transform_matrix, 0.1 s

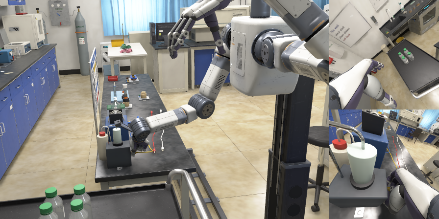R 548 -202 40, 32 -11 -94, -34 -94 0, 0, tips 10 39 105, 19 57 108, 6 45 63, -11 43 56, -22 42 51. L 379 434 605, 0 0 -100, -100 0 0, 96, tips 15 12 123, 21 -106 124, 4 -106 125, -13 -107 122, -28 -104 102. Base. Camera 555 1208 725, -11 -94 -32, -99 13 -3
right matrix: 0.884 -0.340 0.320 0.548 -0.321 -0.940 -0.112 -0.202 0.339 -0.004 -0.941 0.040; gripper: 0.000; thumb: 0.010 0.039 0.105; index: 0.019 0.057 0.108; middle: 0.006 0.045 0.063; ring: -0.011 0.043 0.056; little: -0.022 0.042 0.051
left matrix: 0.000 -1.000 0.002 0.379 -1.000 0.000 0.001 0.434 -0.001 -0.002 -1.000 0.605; gripper: 0.096; thumb: 0.015 0.012 0.123; index: 0.021 -0.106 0.124; middle: 0.004 -0.106 0.125; ring: -0.013 -0.107 0.122; little: -0.028 -0.104 0.102
base: 0.000 0.000 0.000

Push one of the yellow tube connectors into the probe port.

right matrix: 0.920 -0.209 0.332 0.546 -0.197 -0.978 -0.067 -0.202 0.338 -0.003 -0.941 0.042; thumb: 0.023 0.064 0.085; index: 0.025 0.029 0.085; middle: 0.006 0.045 0.062; ring: -0.011 0.044 0.056
left matrix: 0.000 -1.000 0.000 0.382 -1.000 0.000 0.001 0.434 -0.001 0.000 -1.000 0.604
